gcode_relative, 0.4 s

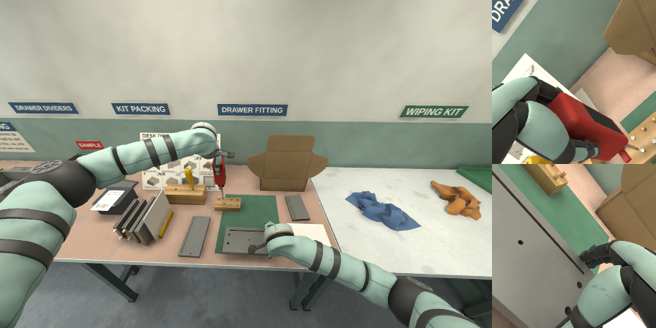R 457 -70 37, 0 -2 -100, 100 1 0, 81, tips 13 -17 101, 18 92 102, 4 91 105. L 626 124 241, -2 0 -100, -100 0 2, 35, tips 13 -15 105, 17 -62 105, 3 -63 105. Base. Camera 127 2 631, 81 3 -59, 3 -100 0

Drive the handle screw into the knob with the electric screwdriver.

T1 G91 G1 X-0.1 Y0.3 Z0.1
T2 G91 G1 X0.2 Y-1.4 Z-7.7 A0.0 B0.0 C0.0 S20.4
